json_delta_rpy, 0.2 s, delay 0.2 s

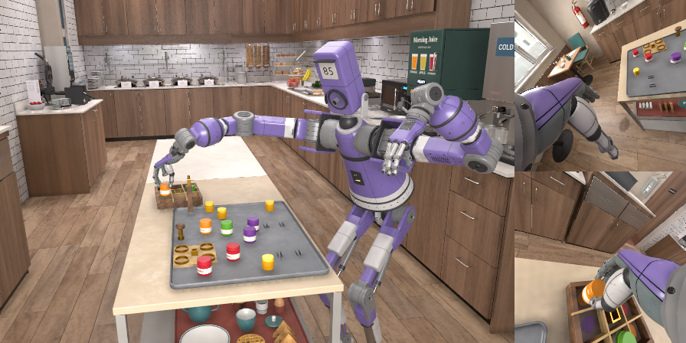R 642 -526 96, 0 0 -100, 45 -89 0, 33, tips 15 22 124, 24 70 125, 6 71 125, -11 43 56. L 389 392 300, 0 0 -100, -100 0 0, 96, tips 15 12 123, 21 -106 124, 4 -106 125, -13 -107 122. Base. Camera 1498 1055 632, -63 -73 -27, -75 66 -2

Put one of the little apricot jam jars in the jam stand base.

{"right": {"position": {"x": -0.5, "y": 0.2, "z": -17.1}, "grip": 0.20}}
